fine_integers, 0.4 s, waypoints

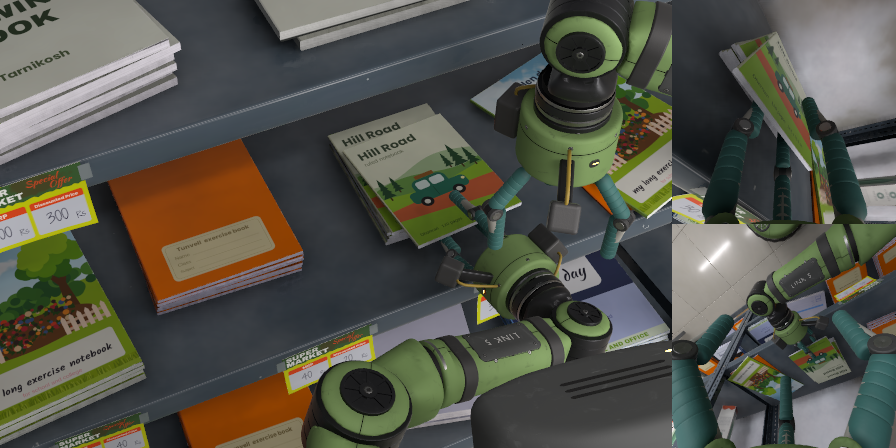R 385 -150 253, 0 0 -100, 0 100 0, 102. L 601 -180 39, 99 9 -12, 12 1 99, 43. Camera -173 280 1003, 63 -25 -74, -39 -92 -2
38482,-14951,25318,-2,31402,29,10194,60079,-17979,3890,12480,13683,12075,4319

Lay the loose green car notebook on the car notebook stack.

38486,-14939,25318,-2,31402,25,10197,58529,-18062,2975,13053,14322,11596,4575
